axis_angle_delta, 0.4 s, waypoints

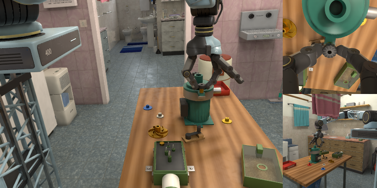R 641 110 190, 0 0 -100, 100 8 0, 23, tips 0 -25 175, 30 125 156, 0 21 178, -30 126 156. Base. Camera 486 -658 488, -8 92 -39, 100 6 -7

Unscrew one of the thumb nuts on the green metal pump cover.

position: -0.1 0.0 0.1; rotation: 0.00 0.00 1.00 38.9; gripper: 0.8; thumb: 0.0 1.0 0.0; index: 0.0 0.1 -0.1; middle: 0.0 -1.5 -0.2; ring: 0.0 0.0 0.0
base: 0.0 0.0 0.0
